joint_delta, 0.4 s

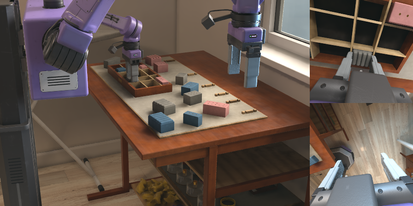R joints 151 0 -42 82 46 -91 -17, 476 -489 318, 0 0 -100, 0 -100 0, 94. L joints 107 92 58 136 -72 -96 84, 343 327 54, 0 0 -100, 19 -98 0, 44. Torso joints 682. Base. Camera 46 -1490 679, 20 91 -37, 98 -21 -1

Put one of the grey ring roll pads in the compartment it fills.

L502498502500504497503515 B500500500
